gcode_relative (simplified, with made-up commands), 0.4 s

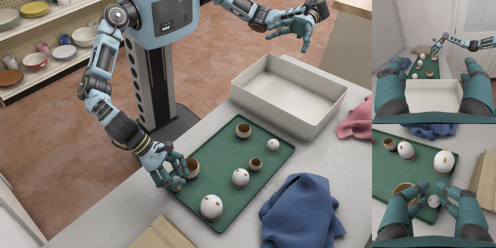R 647 -396 870, 60 35 -72, 50 -87 -1, 11, tips 19 -15 129, 19 12 129, -19 18 131, -19 -19 130. L 545 152 1054, 14 -99 -7, -99 -14 -3, 112, tips 19 66 131, 19 -66 131, -19 -66 131, -19 66 131. Camera 1036 -665 1589, -55 42 -72, 63 78 -2

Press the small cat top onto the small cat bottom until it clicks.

T1 G91 G1 X-0.1 Y-1.2 Z-10.3 A0.0 B0.0 C0.0 S0.0
T1 M100 (thumb) 0.0 2.2 -0.8
T1 M100 (index) 0.0 -3.2 -2.0
T1 M100 (middle) 0.0 -3.9 -1.8
T1 M100 (ring) 0.0 3.9 -2.0
